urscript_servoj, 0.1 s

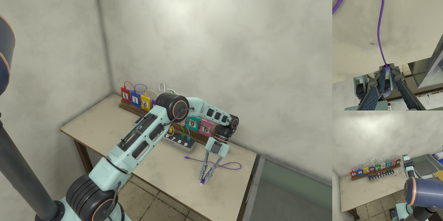R joints -4 61 -22 68 4 90 -26, 473 -118 74, -63 -12 -77, 19 -98 -1, 15. Torso joints 347. Base. Camera -33 -328 865, 57 53 -62, 70 -71 3
servoj([-0.0765, 1.0730, -0.3910, 1.1929, 0.0756, 1.5698, -0.4561])
rq_move(228)
set_torso([0.347])
set_base([0.000, 0.000, 0.0000])

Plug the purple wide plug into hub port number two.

servoj([-0.1246, 0.9299, -0.3873, 1.3000, 0.0874, 1.5281, -0.4312])
rq_move(240)
